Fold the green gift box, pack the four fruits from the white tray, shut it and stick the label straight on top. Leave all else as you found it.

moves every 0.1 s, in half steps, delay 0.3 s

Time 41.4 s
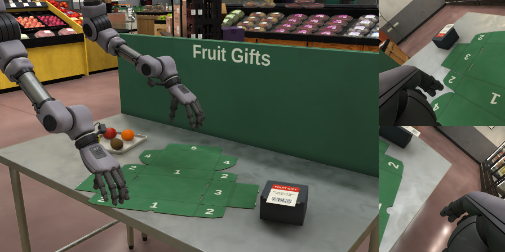C518 R442631516500600500576500435096t515488623i526605624m505606625r484606622l460602603e369524548 L492615623500600500424500565096t515512623i526395624m505394625r484394622l460398603e410532673

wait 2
R501498497497498497500
R501496493491496493500
R502494488485494489500
R502490488478492483500
R504484490474488478500
R504478498474482474500
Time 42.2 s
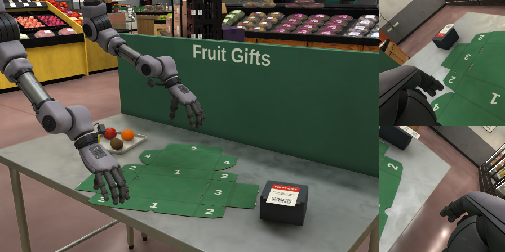C518 R443630514503600495577494437096t515488623i526605624m505606625r484606622l460602603e367525549 L492615623500600500424500565096t515512623i526395624m505394625r484394622l460398603e410532673

R502472506473476472500
R499466518473468470500
R495464535474462469500
R485464554478454472500
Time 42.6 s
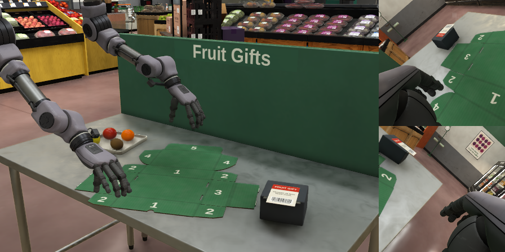C518 R444626512522595478581470449096t515488623i526605624m505606625r484606622l460602603e359529554 L493615623500600500424500565096t515512623i526395624m505394625r484394622l460398603e410532673

R472468570483448479500
R461472583488444486500
R447482591491442493500
R428492594494440500500
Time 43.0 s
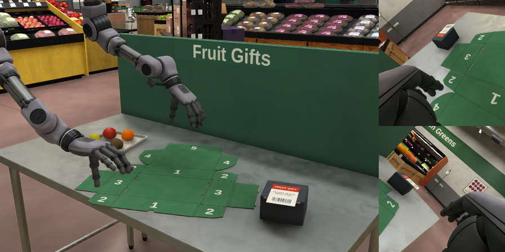C518 R443618521549583473582446483096t515488623i526605624m505606625r484606622l460602603e347533564 L492615623500600500424500565096t515512623i526395624m505394625r484394622l460398603e410532673

R414500591497442510500
R405506584501446519500
R398508572502450525500
R392510559502456532500
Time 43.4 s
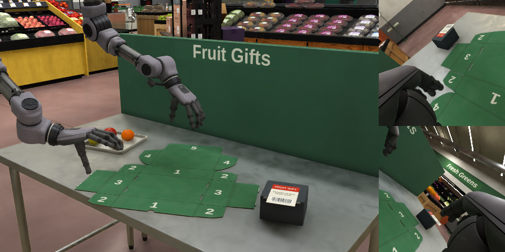C518 R431614542559580492579443522096t515488623i526605624m505606625r484606622l460602603e334534574 L492615623500600500424500565096t515512623i526395624m505394625r484394622l460398603e410532673

R397508544500464532500
R406506534500472532500
R419502525499478529500
R437500515498484522500
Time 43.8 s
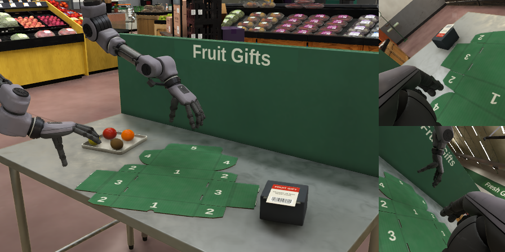C518 R408616558542590511577459549096t515488623i526605624m505606625r484606622l460602603e324532582 L492615623500600500424500565096t515512623i526395624m505394625r484394622l460398603e410532673

R456500507501490517500
R476500504500494511500
hold
hold
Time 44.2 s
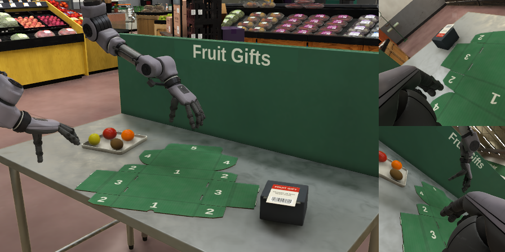C518 R391616563522596515575474561096t515488623i526605624m505606625r484606622l460602603e318531586 L492615623500600500424500565096t515512623i526395624m505394625r484394622l460398603e410532673

hold
hold
L494500502500504500500
L471502510496524500500
L446502520491546499500
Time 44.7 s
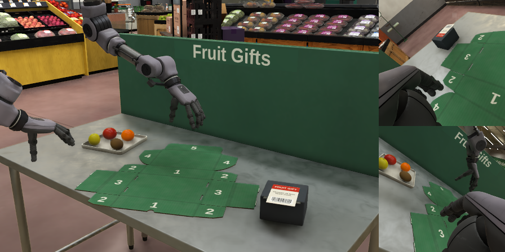C518 R389616563518597515575476562096t515488623i526605624m505606625r484606622l460602603e318531586 L492615623500600500424500565096t515512623i526395624m505394625r484394622l460398603e410532673

L429504527488558498500
L426504526488562498500
L426502524487564499500
L426500526487564499500
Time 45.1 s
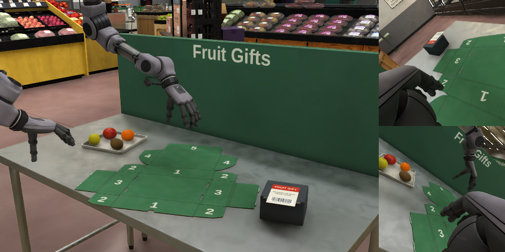C518 R389616563518597515575476562096t515488623i526605624m505606625r484606622l460602603e318531586 L484615626500600496441503580096t515512623i526395624m505394625r484394622l460398603e408529683

L424500527487566499500
L426502526487564501500
L426502524487564501500
L424502525487564501500
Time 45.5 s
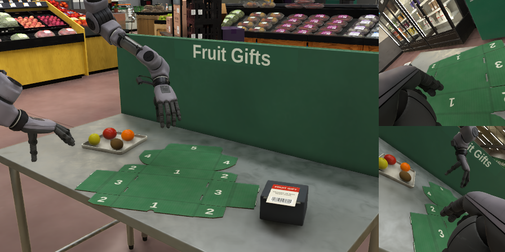C518 R389616563518597515575476562096t515488623i526605624m505606625r484606622l460602603e318531586 L468616631499599488484512598096t515512623i526395624m505394625r484394622l460398603e411524695

L428504525487562501500
L436504524489558500500
L460502514494536500500
hold
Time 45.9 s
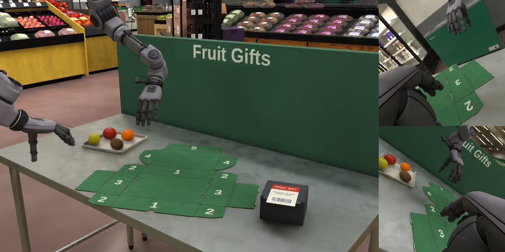C518 R389616563518597515575476562096t515488623i526605624m505606625r484606622l460602603e318531586 L452616636492598481530520593096t515512623i526395624m505394625r484394622l460398603e412522697

hold
hold
hold
B500502497
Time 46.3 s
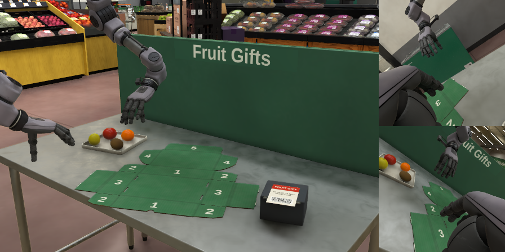C518 R389616563518597515575476562096t515488623i526605624m505606625r484606622l460602603e318531586 L445617638488597479549524584096t515512623i526395624m505394625r484394622l460398603e412523696

B501506491
B501510484
B501514477
B502518470
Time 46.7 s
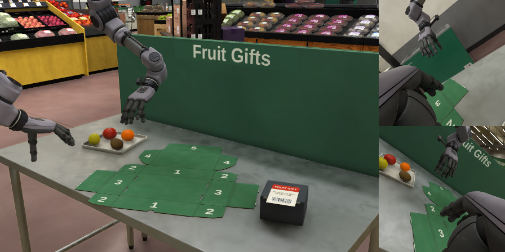C518 R389616563519597515575476561096t515488623i526605624m505606625r484606622l460602603e319531587 L446617638488597480550524583096t515512623i526395624m505394625r484394622l460398603e414523696

B503523464
B503526458
B503530453
B504533447
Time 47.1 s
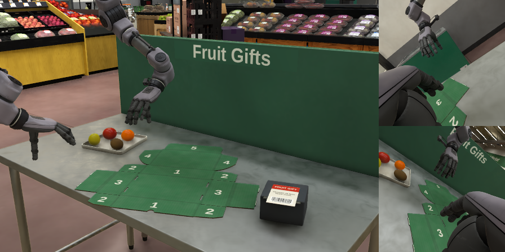C518 R390616566520597513580476555096t515488623i526605624m505606625r484606622l460602603e322531596 L453617636486597481557524579096t515512623i526395624m505394625r484394622l460398603e426523697

B505536442
B506538438
B506541433
B506544428
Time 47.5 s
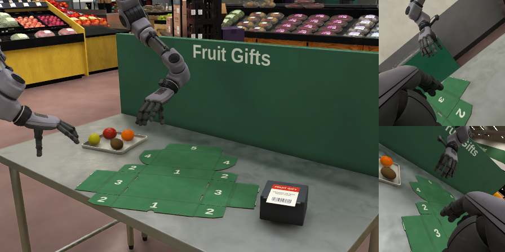C518 R392616572522597510588476541096t515488623i526605624m505606625r484606622l460602603e330531612 L466617631483597483568524569096t515512623i526395624m505394625r484394622l460398603e448523695

B507546426
B507548423
L502498499 B508549421
B508550419
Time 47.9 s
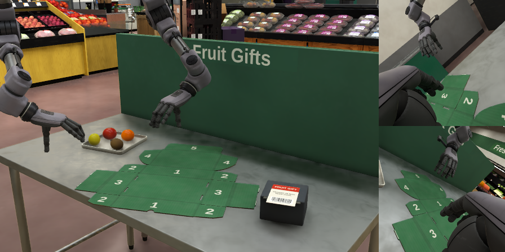C518 R396616579523597505595476522096t515488623i526605624m505606625r484606622l460602603e344531631 L480617621480597487582524553096t515512623i526395624m505394625r484394622l460398603e477523687

B508551417
B508552415
B508552415
B508551417
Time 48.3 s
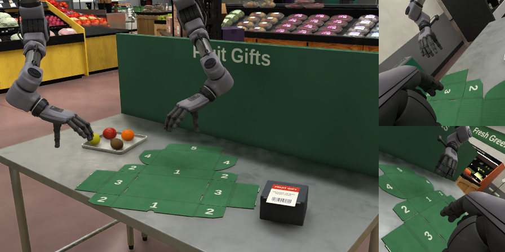C518 R403616586524597499597476498096t515488623i526605624m505606625r484606622l460602603e365531649 L495617606478597492592524531096t515512623i526395624m505394625r484394622l460398603e508523671

B508552416
B508552416
B508551418
B508548422
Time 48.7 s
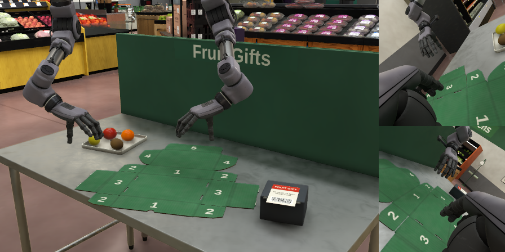C518 R411616591523597493593476473096t515488623i526605624m505606625r484606622l460602603e391531662 L506617587476597498597524507096t515512623i526395624m505394625r484394622l460398603e535523646

B507547424
B507545427
B506543431
B506541434
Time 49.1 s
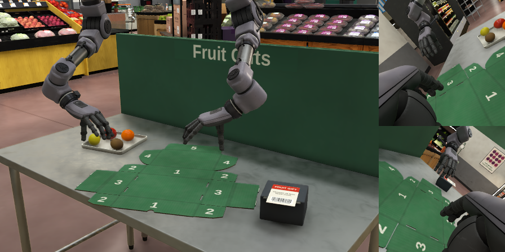C518 R420616593521597488584476452096t515488623i526605624m505606625r484606622l460602603e417531667 L511617567477597504596524483096t515512623i526395624m505394625r484394622l460398603e553523618

B505537440
L498500501501500502500 B505534444
B504531450
B503527457
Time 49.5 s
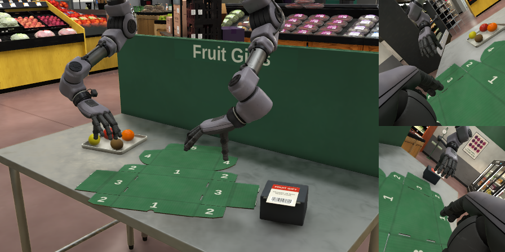C518 R428616594518597484573476436096t515488623i526605624m505606625r484606622l460602603e440531667 L512617550478597509591524465096t515512623i526395624m505394625r484394622l460398603e563523591

B502524462
B502520468
B502516474
B501512481
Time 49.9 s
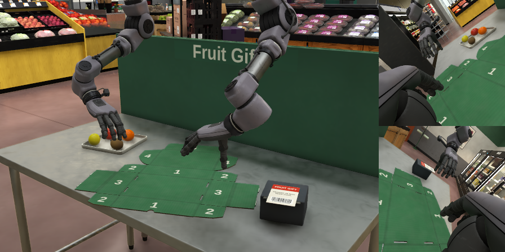C518 R433616593516597482564476427096t515488623i526605624m505606625r484606622l460602603e455531664 L510616538479597512585524453096t515512623i526395624m505394625r484394622l460398603e567523572

B501508487
B500504493
hold
hold
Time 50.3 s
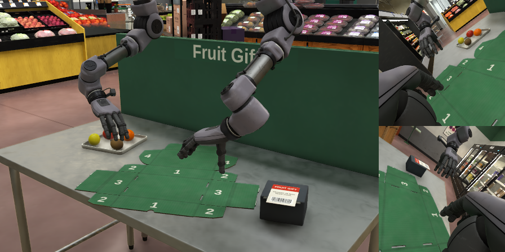C518 R436616592515597481559476423096t515488623i526605624m505606625r484606622l460602603e462531662 L509616533480597513582524448096t515512623i526395624m505394625r484394622l460398603e568523563

hold
hold
hold
R500502500 L500502500
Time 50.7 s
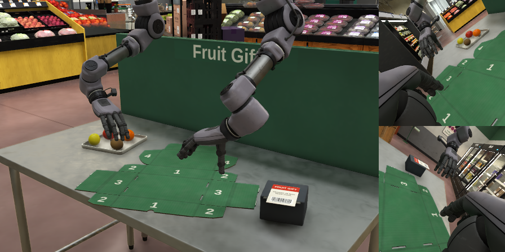C518 R436616593514597481559476423096t515488623i526605624m505606625r484606622l460602603e462531662 L509616533479597513581524447096t515512623i526395624m505394625r484394622l460398603e568523563

R500510500e500510500 L500510500e500510500
R500524500e500526500 L500524500e500526500
R500538500e500538500 L500538500e500538500
R500550500e497544497 L500550500e493546499
R500552500e496544495 L500552500e491546499
R500544500e497542499 L500544500e497542499
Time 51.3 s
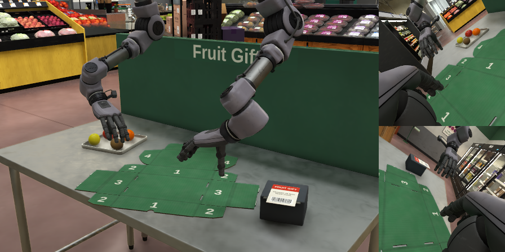C518 R436620593514597481559476423096t515488623i526605624m505606625r484606622l460602603e462535662 L509620533480597513581524447096t515512623i526395624m505394625r484394622l460398603e567528562

R501538502e501540502 L501540502e503540501
R500540500e501540502 L500540500e501540502
R500542500e500542500 L500540500e500542500
R500540500e500542500 L500540500e500542500
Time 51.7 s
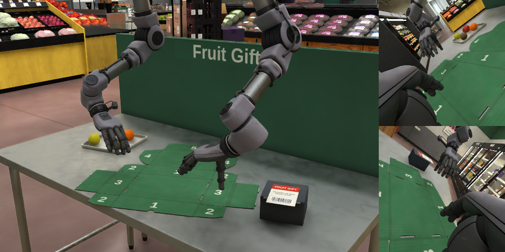C518 R436631592514597481559476423096t515488623i526605624m505606625r484606622l460602603e462545661 L509631533479597513581525447096t515512623i526395624m505394625r484394622l460398603e566537562

R500538500e501540502 L500538500e501540502
R501534502e503540503 L500534500e505538502
R500520500e507530506 L500520500e510528503
hold
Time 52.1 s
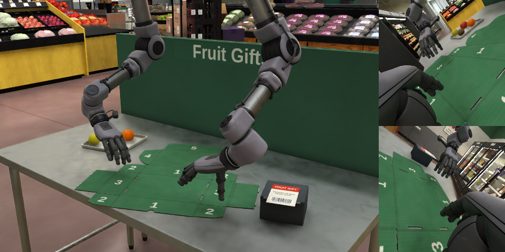C518 R436640593514597481559476423096t515488623i526605624m505606625r484606622l460602603e462554661 L509640533480597513581524447096t515512623i526395624m505394625r484394622l460398603e566546562

hold
hold
hold
R500500500
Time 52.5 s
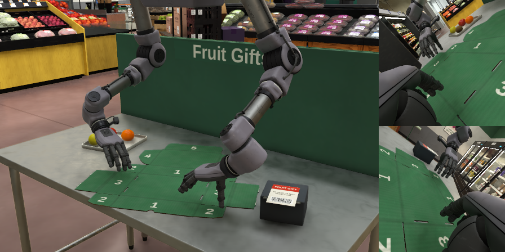C518 R436643593514597481559476423096t515488623i526605624m505606625r484606622l460602603e462558662 L509643533480597513581524447096t515512623i526395624m505394625r484394622l460398603e568550563

R507500501500498500500 L512500508500498500500
R525500507500494500500 L538500525500492500500
R532502509500492500500 L550502531499492498500
R522502506 L533502521
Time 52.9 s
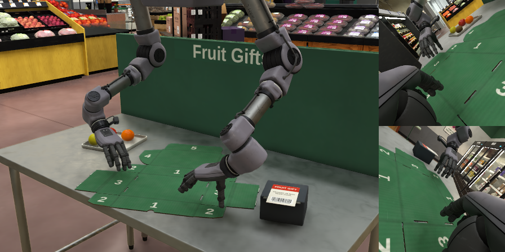C518 R436643593514597481559476423096t515488623i526605624m505606625r484606622l460602603e463557662 L509643533479597513582525448096t515512623i526395624m505394625r484394622l460398603e569549563

hold
hold
hold
R500502500 L500502500
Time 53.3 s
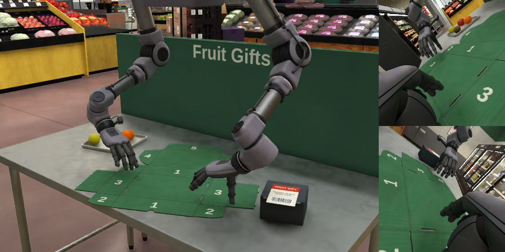C518 R440643594515597481562476425096t515488623i526605624m505606625r484606622l460602603e466557662 L516643538480597512584524451096t515512623i526395624m505394625r484394622l460398603e575546566

R497506499 L497506499
R497508499 L497508499
R498510501 L498510501
R498510501 L499510503
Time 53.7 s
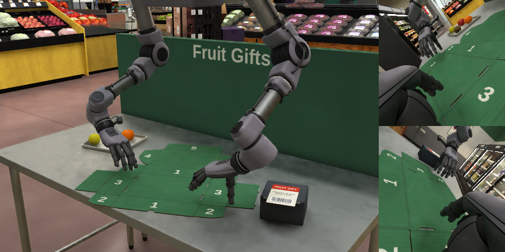C518 R440644594515597481562476425096t515488623i526605624m505606625r484606622l460602603e465557662 L516644537480597512584524451096t515512623i526395624m505394625r484394622l460398603e574546565

R498510501 L498510501
R498510501 L498510501
R497508499500502500500 L498510501
R497508499 L498508501501502502500
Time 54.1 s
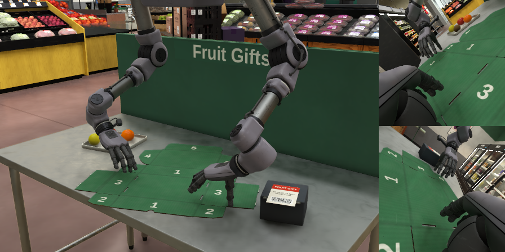C518 R440646594515597481562476425096t515488623i526605624m505606625r484606622l460602603e464557661 L515646538480597512584524451096t515512623i526395624m505394625r484394622l460398603e572548565

R497510499 L499508498
R497510499 L499510498
R501500502 L500500500
hold
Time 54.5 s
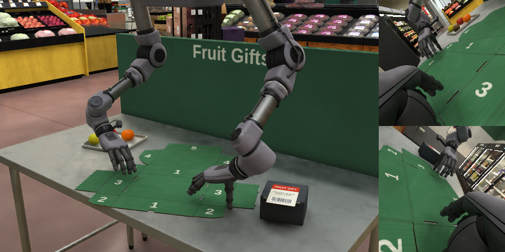C518 R439648594515597481561476424096t516488623i526605624m505606625r484606622l460602603e462558660 L515648538479597513583525450096t516512623i526395624m505394625r484394622l460398603e570549565

hold
Lt499501500
hold
hold
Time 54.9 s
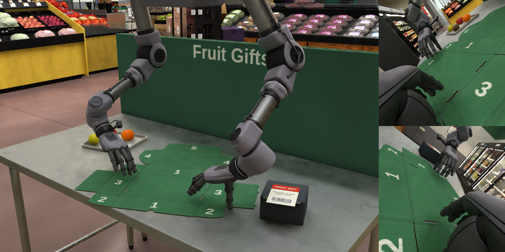C518 R439648594515597482561477424096t515488623i526605624m505606625r484606622l460602603e463558660 L515648538479597513583524450096t515512623i526395624m505394625r484394622l460398603e570549565

R504500494499500498500 L496500506
R504500490 L491500510
R503500497 L483502505
R499500507 L476502495
R493500516 L464500487
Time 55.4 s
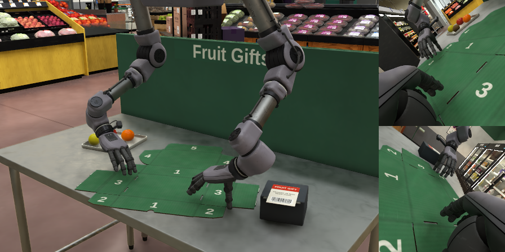C518 R440648593515597481561476425096t515487623i526605624m505606625r484606622l460602603e463558659 L514648539479597513583524450096t514513623i526395624m505394625r484394622l460398603e570549566

R489500522 L456500481t500498501
R486500529 L441500477
R486502534 L429500475t500497501
R487502538 L423500475t499497501
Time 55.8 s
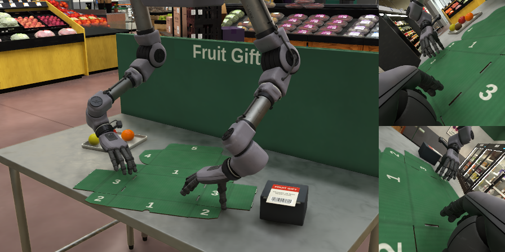C518 R439648595516597481561476425096t515488623i526605624m505606625r484606622l460602603e462558662 L507648536479597513583524450096t515514622i526395624m505394625r484394622l460398603e565551565

R491500536 L426502478
R495500535 L427502480t499497501
R492502534 L425500481
R494502533 L421500483498500501500
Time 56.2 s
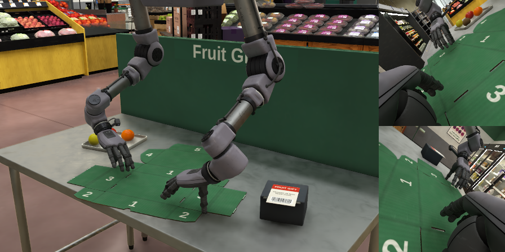C518 R437648603516597481561476425096t515488623i526605624m505606625r484606622l460602603e460557669 L492648531479597513583524450096t515514623i526395624m505394625r484394622l460398603e552556563

R495500530 L430502488t499496501
R497500525 L442500491
R498502520t501499500 L454500493
R500500515 L465500495
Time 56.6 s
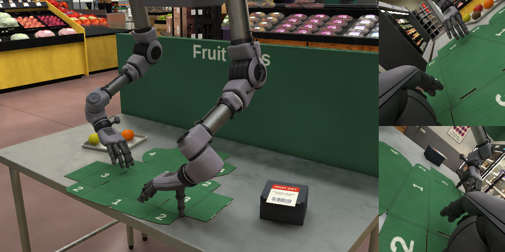C518 R435648610515597481561476425096t515488623i526605624m505606625r484606622l460602603e458555674 L476648527480597512583524450096t515513623i526395624m505394625r484394622l460398603e539559561

R501498513 L476498495
R501490513 L489490494
R500478511 L496478491t500499500
R499458509 L502458488t500501500
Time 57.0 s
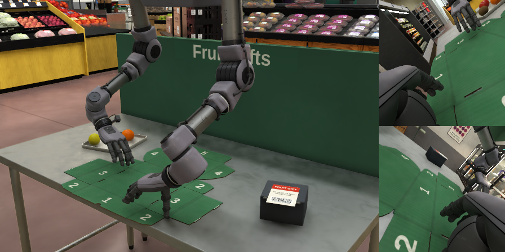C518 R435648614515597481561476425096t515487623i526605624m505606625r484606622l460602603e457554677 L468648526480597512583524450096t515511623i526395624m505394625r484394622l460398603e532560560

R499446507 L503446490t501503500
R500462506 L502462495
hold
hold
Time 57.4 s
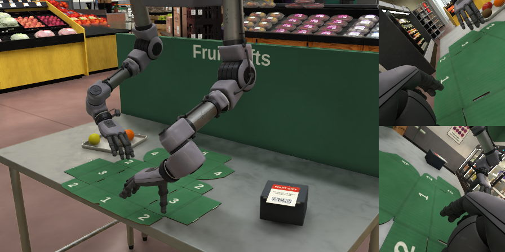C518 R435639616515597481561476424096t515487623i526605624m505606625r484606622l460602603e459551684 L468639524479597512583524450096t515511623i526395624m505394625r484394622l460398603e536560561

R499500498
hold
Lm500507500r500502500
Lm500533494r502520501l502508504
Lm500555473r504551487l508536505
